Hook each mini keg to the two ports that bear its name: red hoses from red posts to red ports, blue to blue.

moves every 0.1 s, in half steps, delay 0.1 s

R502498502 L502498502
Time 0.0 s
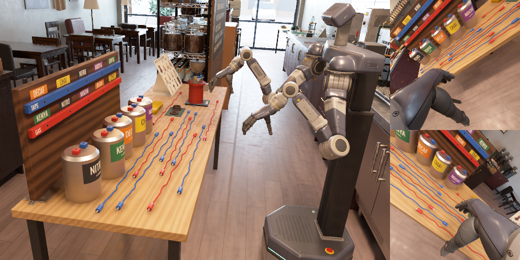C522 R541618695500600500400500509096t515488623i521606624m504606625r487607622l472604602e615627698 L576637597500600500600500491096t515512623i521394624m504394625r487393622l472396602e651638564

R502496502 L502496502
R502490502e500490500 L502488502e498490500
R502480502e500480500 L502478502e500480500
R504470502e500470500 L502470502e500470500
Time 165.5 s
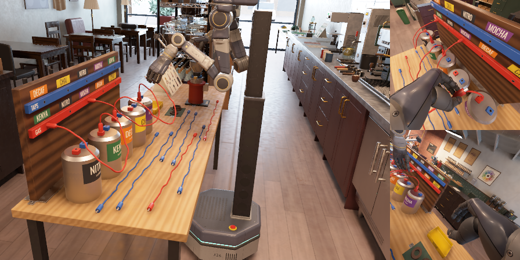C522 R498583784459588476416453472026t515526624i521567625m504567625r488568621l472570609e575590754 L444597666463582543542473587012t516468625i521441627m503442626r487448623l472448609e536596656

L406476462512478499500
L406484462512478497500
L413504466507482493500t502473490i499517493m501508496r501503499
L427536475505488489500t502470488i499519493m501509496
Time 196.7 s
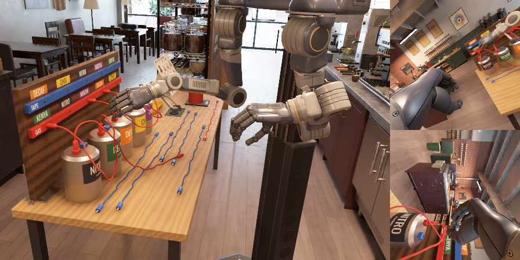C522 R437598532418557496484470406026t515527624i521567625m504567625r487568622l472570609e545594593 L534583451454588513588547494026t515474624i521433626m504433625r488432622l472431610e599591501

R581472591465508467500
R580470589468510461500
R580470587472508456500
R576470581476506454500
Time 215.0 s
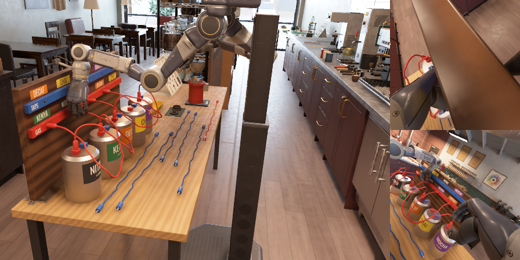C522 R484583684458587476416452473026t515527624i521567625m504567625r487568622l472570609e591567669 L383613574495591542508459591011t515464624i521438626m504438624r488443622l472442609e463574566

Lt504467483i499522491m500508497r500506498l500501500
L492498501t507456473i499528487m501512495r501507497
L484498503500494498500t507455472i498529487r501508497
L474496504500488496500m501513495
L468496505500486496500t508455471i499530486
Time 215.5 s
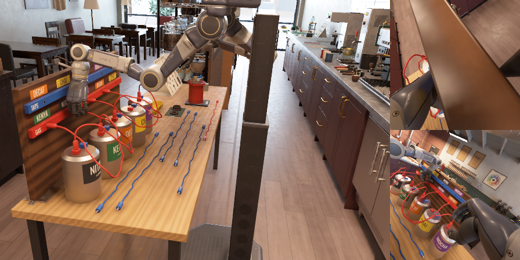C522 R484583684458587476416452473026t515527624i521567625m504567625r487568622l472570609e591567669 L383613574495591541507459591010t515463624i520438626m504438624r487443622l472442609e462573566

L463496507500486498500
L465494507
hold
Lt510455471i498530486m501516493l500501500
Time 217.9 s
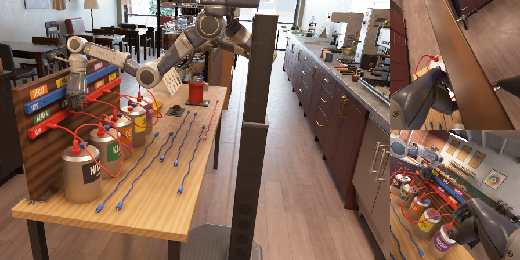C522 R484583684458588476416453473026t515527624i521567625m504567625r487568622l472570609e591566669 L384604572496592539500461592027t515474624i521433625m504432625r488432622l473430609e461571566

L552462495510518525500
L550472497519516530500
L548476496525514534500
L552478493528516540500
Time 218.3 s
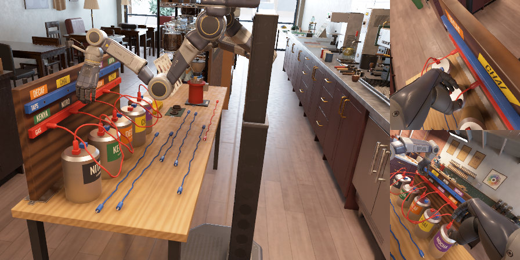C522 R484583684458588476416453473026t515527624i521567625m504567625r487568622l472570609e591566669 L394596571487588545517457589027t515474624i521433625m504432625r488432622l473430609e473582563

L556480493526520544500
L557488491518522547500
L555494489511524549500
L557498487500522548500
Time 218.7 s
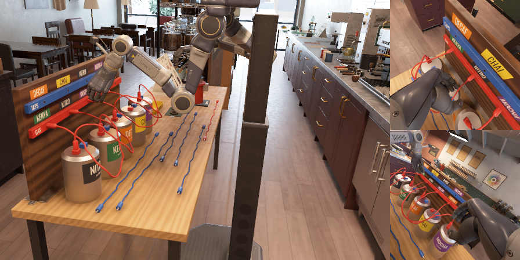C522 R484583684458588476416453473026t515527624i521567625m504567625r487568622l472570609e591566669 L405591570470571564543451575027t515474624i521433625m504432625r488432622l473430609e496593559

L557500487488520545500
L557500487476520540500
L559498487465520535500
L557496487460524528500
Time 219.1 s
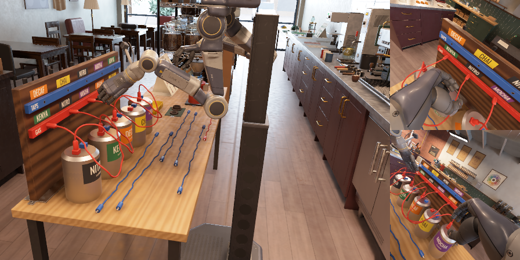C522 R484583684458588476416452473026t515527624i521567625m504567625r487568622l472570609e591567669 L418591567457562566572479566027t515474624i521433625m504432625r488432622l473430609e526595557

L553496487460528520500
L545494486463530513500
L541492484467530509500
L537492485472532507500
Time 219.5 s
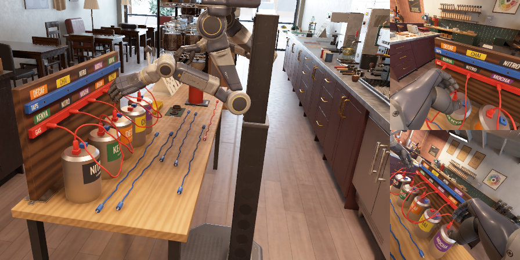C522 R484583684458588476416452473026t515527624i521567625m504567625r487568622l472570609e591567669 L429590564458571556584508554027t515474624i521433625m504432625r488432622l473430609e544590556

L537492485476536506500
L537490485479538508500
L537490483481538508500
L539490482481540510500
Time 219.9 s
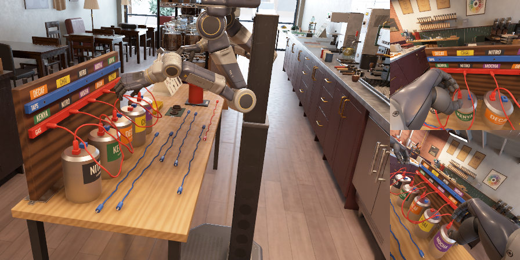C522 R484583684458588476416452473026t515527624i521567625m504567625r487568622l472570609e591567669 L439588560468581549594523524027t515474624i521433625m504432625r488432622l473430609e547589556

L541488482481544514500
L542486480480546518500
L544486480478544522500
L549488482476544524500e475510512
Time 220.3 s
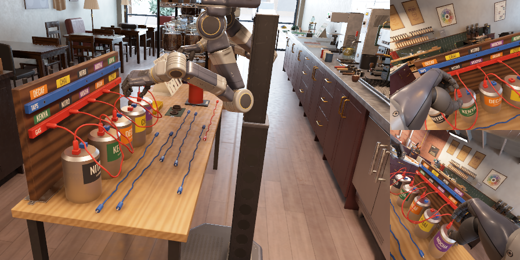C522 R484583684458588476416452473026t515527624i521567625m504567625r487568622l472570609e591567669 L448585556474585546593534489027t515474624i521433625m504432625r488432622l473430609e544590557

L551488481474542526500
L545490484476536524500
L535496489482528518500
L520498494489516511500
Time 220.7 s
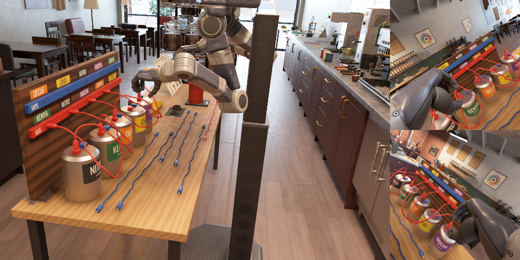C522 R484583684458588476416452473026t515527624i521567625m504567625r487568622l472570609e591567669 L458583552470588538577546455027t515474624i521433625m504432625r488432622l473430609e540592559

hold
hold
hold
hold
hold
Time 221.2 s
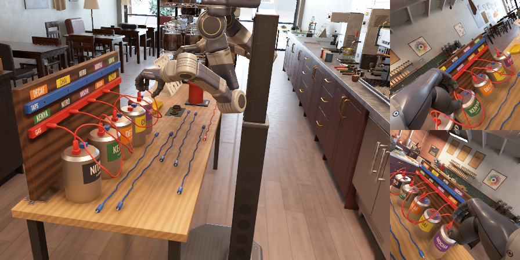C522 R484583684458588476416452473026t515527624i521567625m504567625r487568622l472570609e591567669 L461583551468588536571547447027t515474624i521433625m504432625r488432622l473430609e539592559

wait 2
L498500498 B497499500
B486496500
L504500500 B471492500
B459488500
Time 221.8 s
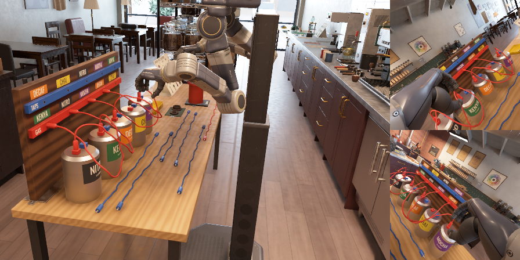C522 R485583684458588476416453473026t515527624i521567625m504567625r487568622l472570609e594567669 L461583551469588536571547447027t515474624i521433625m504432625r488432622l473430609e541592559

B451486499
B449486499
L502498504500500500500 B452487500
L488502501 B461489500
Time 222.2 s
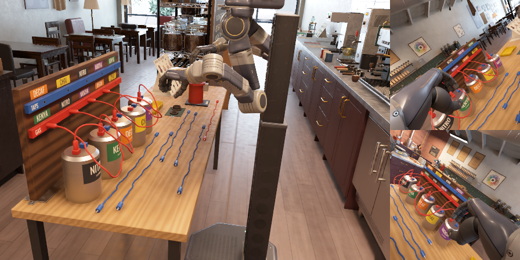C522 R505583686458588476416452473026t515527624i521567625m504567625r487568622l472570609e615566671 L482583553468588536571547447027t515474624i521433625m504432625r488432622l473430609e563592562

B474493500
B489497500
hold
hold
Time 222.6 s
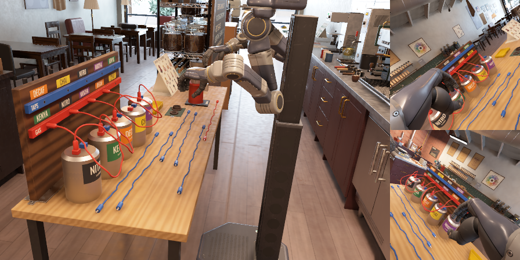C522 R522582688457587476417452473026t515527624i521567625m504567625r487568622l472570609e628567674 L498582555468588536571547447027t515474624i521433625m504432625r488432622l473430609e575592563

hold
hold
hold
hold
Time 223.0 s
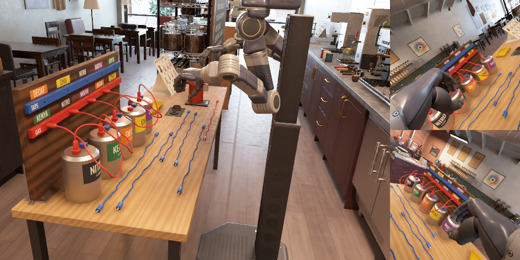C522 R519583688458588476416453473026t515527624i521567625m504567625r487568622l472570609e627567673 L495583555469588536571546447027t515474624i521433625m504432625r488432622l473430609e574592563

hold
hold
hold
R495550490495498494500t500501500i500498500m500498500r500497500l500497500
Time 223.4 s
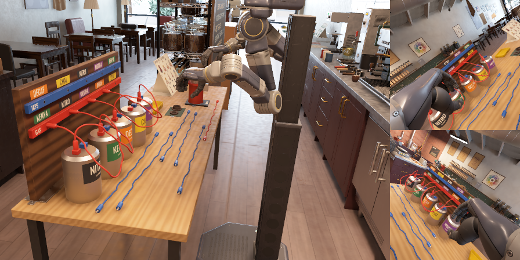C522 R521583688458587476416452473026t515527624i521567625m504567625r487568622l472570609e627567673 L497583555469588536571547447027t515474624i521433625m504432625r488432622l473430609e575592563

R497600484489496489500t501504500m500499500
R497614484480502484500t501514496i500493498m500496499e490512501
R497614486476510480500t500503500i500498500m500499500e490512505
R495616486478516474500t501510497i499494498m500496499e487516507
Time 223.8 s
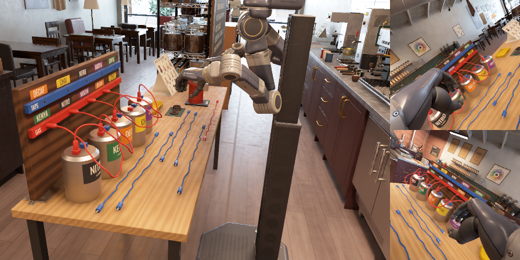C522 R520597686463588470414456475022t515529624i521565625m504566625r487565622l472567609e626569672 L497583555469588536571547447027t515474624i521433625m504432625r488432622l473430609e575592563

R495614484481516468500t500498501i500501500m500500501e483516514
R494602480491512465500t500494502i500503501e480514522
R494590478501508464500m500502501e480514528
R496576478511504469500
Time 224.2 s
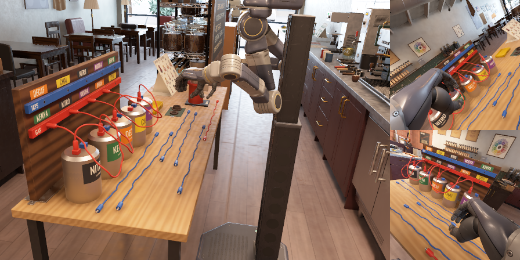C522 R519626681482589459403476491014t516534623i521563624m504564625r487565622l472567609e622572676 L496583555469588536571547447027t515474624i521433625m504432625r488432622l473430609e575592563

R498566478518502472500
R500558478520502478500
R500554478520502482500
R500556480521506488500
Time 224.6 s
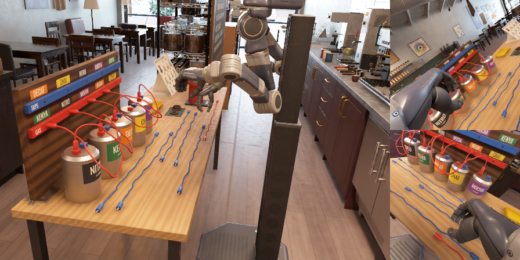C522 R519642676501595468400498493021t515529625i521565625m504565626r487565622l472567609e617576679 L496583555469588536571547447027t515474624i521433625m504432625r488432622l473430609e575592563

R500560482522510494500
R505562486522514500500
R505562488519518506500
R505560489513518513500
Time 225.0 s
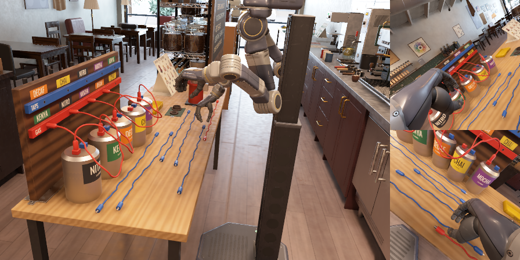C522 R519655673505599484400505501021t515529625i521565625m504565626r487565622l472567609e615579673 L496583555469588536571547447027t515474624i521433625m504432625r488432622l473430609e575592563

R505552493509518515500
R504538498507514511500
R502522500505508508500
R502510500500504504500
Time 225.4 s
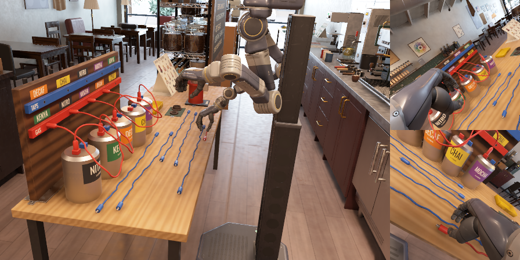C522 R520667672494599492401495514021t515529625i521565625m504565626r487565622l472567609e615579665 L497583555469588536571547447027t515474624i521433625m504432625r488432622l473430609e575592563

hold
hold
hold
hold
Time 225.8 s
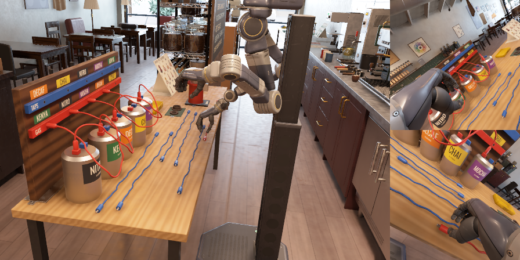C522 R520668672492599492401493516021t515529625i521565625m504565626r487565622l472567609e615579665 L497583555469588536571547447027t515474624i521433625m504432625r488432622l473430609e575592563

hold
R500500500
R498500502
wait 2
R502500500
hold
R504508500i500499500m500499500
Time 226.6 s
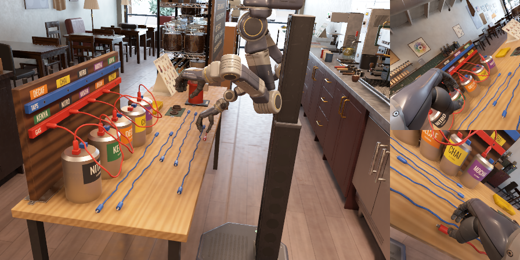C522 R520668672492599492401493515021t515529625i521565625m504565626r487565622l472567609e615579665 L496583555469588536571547447027t515474624i521433625m504432625r488432622l473430609e575592563

R510524499502502500500
R512532499
R506528499
R502522500
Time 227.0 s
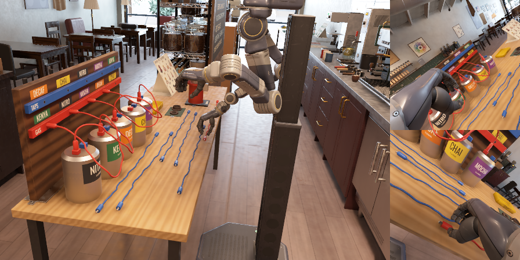C522 R521672672492599493402493516020t515529625i521564625m504564626r487565622l472567609e615580665 L496583555469588536571547447027t515474624i521433625m504432625r488432622l473430609e575592563

R500520500
R500516500
R504510500
R504508500
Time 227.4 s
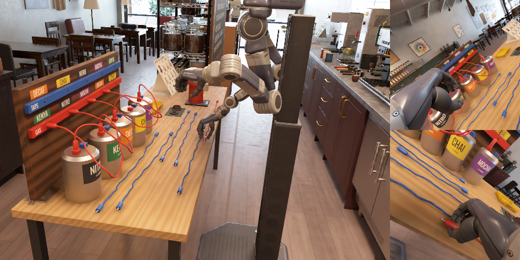C522 R521677672492599493402493516020t515529625i521564625m504564626r487565622l472567609e613581667 L496583555469588536571547447027t515474624i521433625m504432625r488432622l473430609e575592563

R502510500
R502508500
Rt500501500
R502508500t500505500i500495500m500494500r500494500l500494500
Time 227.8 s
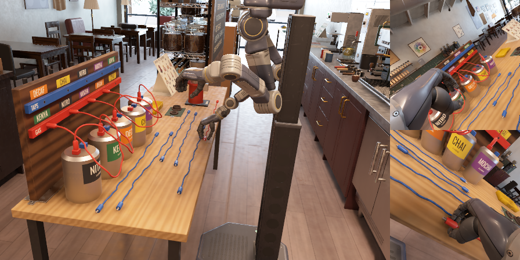C522 R522678672492599493402493516020t515529625i521564625m504564626r487565622l472567609e612582668 L497583555469588536571547447027t515474624i521433625m504432625r488432622l473430609e575592563

hold
Rt500505500i500495500m500494500r500494500l500494500
Rt500503499i500499499m500499499r500494500l500494500
Rt501513496i500494498m500497498
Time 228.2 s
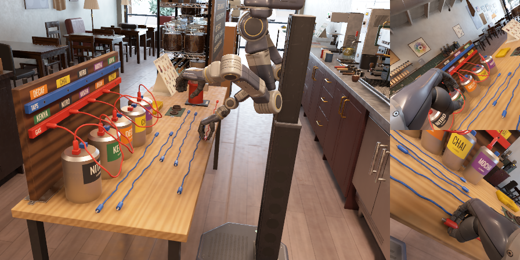C522 R522678672492599493402493516015t515530625i521560626m504560626r487559622l472561609e612582668 L497583555469588536571547447027t515474624i521433625m504432625r488432622l473430609e575592563

Rt502524491i499489496m501494497
Rt503531487i499484494m501492496
hold
hold
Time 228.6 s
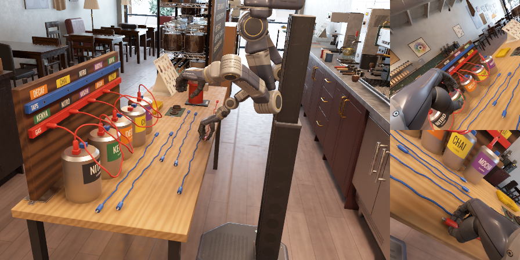C522 R522678672492599493402494516012t516532624i521560625m504559625r487555622l472557609e612582668 L497583555469588536571547447027t515474624i521433625m504432625r488432622l473430609e575592563

Rr500499500l500499500
Rm500491497r500498500
hold
hold
R498490500
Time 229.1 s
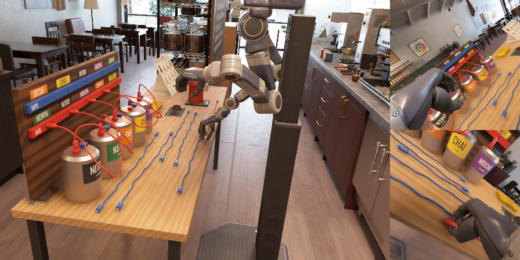C522 R522678672492599493402493516012t516533624i521560625m504559625r487555622l472556609e612582668 L497583555469588536571547447027t515474624i521433625m504432625r488432622l473430609e575592563

R498470504
R501444516
R502426526500498502500
R493418513505488506500
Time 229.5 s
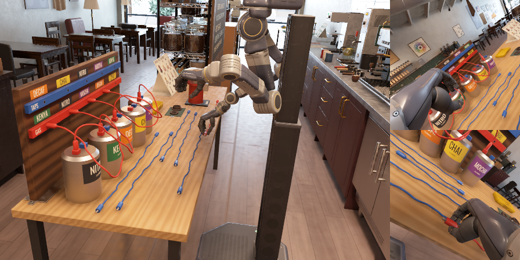C522 R522669674492599493402493516012t516533624i521560625m504559626r487555623l472556609e615579667 L496583555469588536571547447027t515474624i521433625m504432625r488432622l473430609e575592563

R479416494511480509500
R470424477517476510500
R466434463519472510500
R464438457521472508500
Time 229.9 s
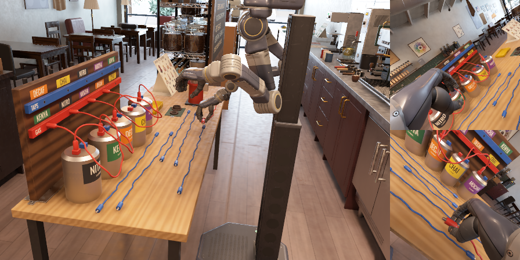C522 R517652672486599501401486499012t516533624i521560625m504559626r487555623l472556609e620575668 L497583555469588536571547447027t515474624i521433625m504432625r488432622l473430609e575592563

R462438457523474506500
R462436459523474506500
R464438459524474504500
R464438459524476504500
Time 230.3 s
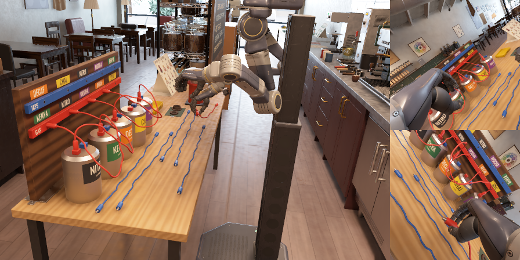C522 R508638663480597515404484476012t516533624i521560625m504559626r487555623l472556609e619576664 L496583555469588536571547447027t515474624i521433625m504432625r488432622l473430609e575592563

R464438459525478506500
R464440459527478510500
R464442461527480512500
R463446465525480514500
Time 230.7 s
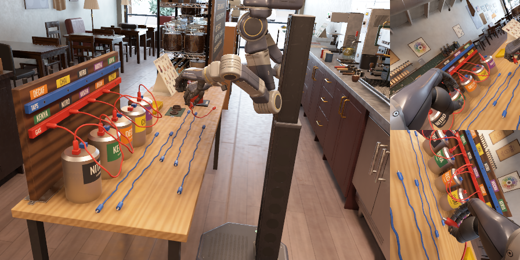C522 R499624654471591530411486457012t516533624i521560625m504559626r487555623l472556609e614580661 L496583555469588536571547447027t515474624i521433625m504432625r488432622l473430609e575592563

R457448468524480518500
R445454471522482520500
R434462478522482520500
R420470483522482520500
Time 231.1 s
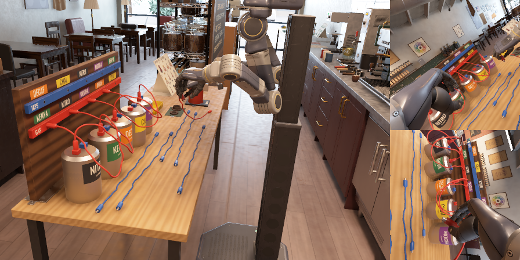C522 R487612648454579541420484442012t516533624i521560625m504559626r487555623l472556609e606586663 L497583555469588536571547447027t515474624i521433625m504432625r488432622l473430609e575592563

R408474486520482520500
R405476491520482518500
R405476493520480516500
R407476492519478514500
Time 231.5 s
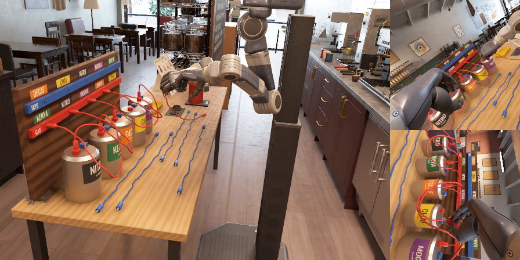C522 R466606645438564545432484429012t516533624i521560625m504559626r487555623l472556609e588593665 L496583555469588536571547447027t515474624i521433625m504432625r488432622l473430609e575592563

R409478492519478512500
R413478492519478510500
R415482494521476510500
R413496498521476512500
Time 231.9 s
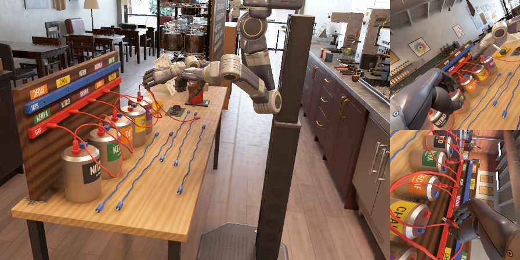C522 R444601643426552542446491416012t516534624i521560625m504559626r487554622l472556609e569596666 L496583555469588536571547447027t515474624i521433625m504432625r488432622l473430609e575592563

R414514500522480516500
R434536504518486518500
R459552508514492517500
R477548508509496513500
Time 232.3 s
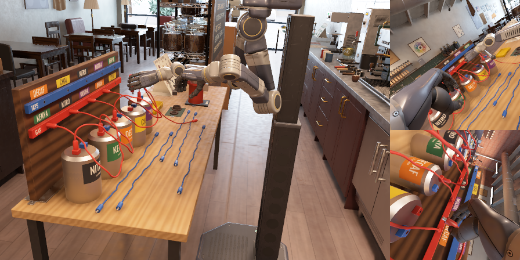C522 R427606644415536539458499409012t516534624i521560625m504559626r487554622l472556609e554594668 L496583555469588536571547447027t515474624i521433625m504432625r488432622l473430609e575592563

R489530507505498510500
R496514502503498506500
hold
hold
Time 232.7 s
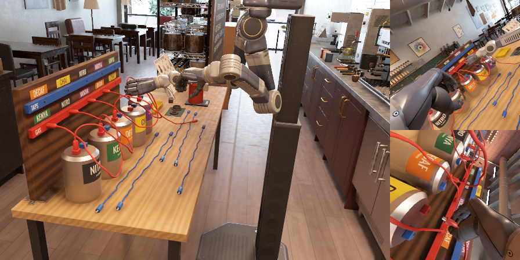C522 R424611645413529539459500409011t516534624i521560625m504559626r487554622l472556609e553594669 L496583555469588536571547447027t515474624i521433625m504432625r488432622l473430609e575592563

hold
hold
hold
R504498500
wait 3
R506514499507502511500
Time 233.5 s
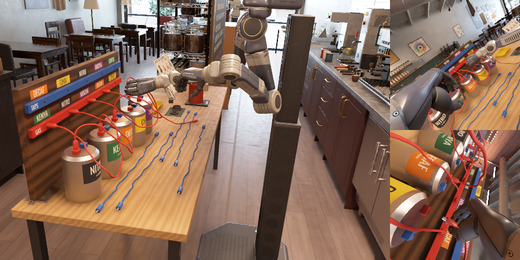C522 R424611644413529539460500409011t516534624i521560625m504559626r487554622l472556609e553594669 L496583555469588536571547447027t515474624i521433625m504432625r488432622l473430609e575592563

R512528497514502523500
R514534495516498525500
R512532497514498523500
R508526501507500515500
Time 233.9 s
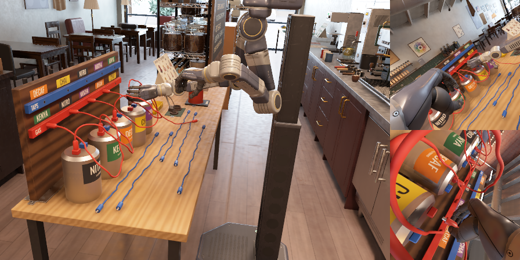C522 R425617644409512541459502409012t516534624i521560625m504559626r487554622l472556609e556595666 L496583555469588536571547447027t515474624i521433625m504432625r488432622l473430609e575592563

R504520500
R502512502
R502510502
R502510500
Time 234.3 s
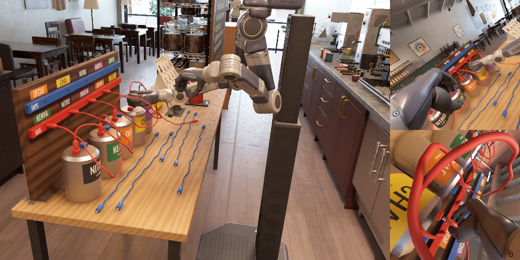C522 R426621644409507541459502409012t516534624i521560625m504559626r487554622l472556609e556595665 L496583555469588536571547447027t515474624i521433625m504432625r488432622l473430609e575592563

R502508500
R502508502498500500500
R504510502496500500500
R504510502
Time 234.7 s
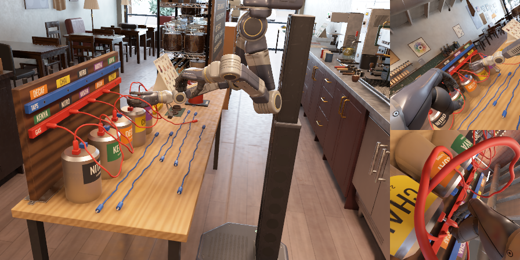C522 R426622644409507541459501409012t516534624i521560625m504559626r487554622l472556609e555594665 L496583555469588536571547447027t515474624i521433625m504432625r488432622l473430609e575592563

hold
hold
Rt504534485i499480492m501488495r501498499l500499500
R504510502498500498500t506544474i499473487m501485492
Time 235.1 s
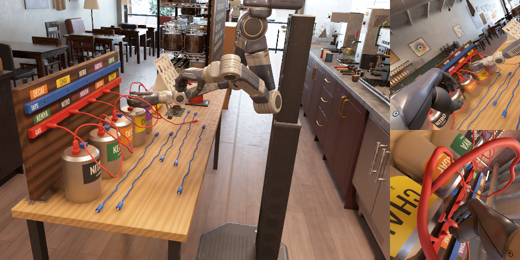C522 R426622644409506541459500409012t515534624i521560625m504560626r487554622l472556609e555594665 L496583555469588536571547447027t515474624i521433625m504432625r488432622l473430609e575592563

R504520502494500501500t507546473i499472487m501484492
R504528502490500503500t507546472
R504536502486500503500i499471487m502483492r500497499l500499500
R504540504486500501500
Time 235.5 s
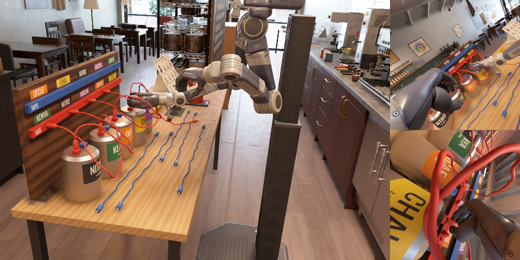C522 R426624644409505540459493409011t513535624i520560626m503560626r487556623l472555609e554594665 L497583555469588536571547447027t515474624i521433625m504432625r488432622l473430609e575592563

R504538504492500497500t509547471i499470486m502481491r502490496l501498500
hold
R507536507
R507536509499502492500
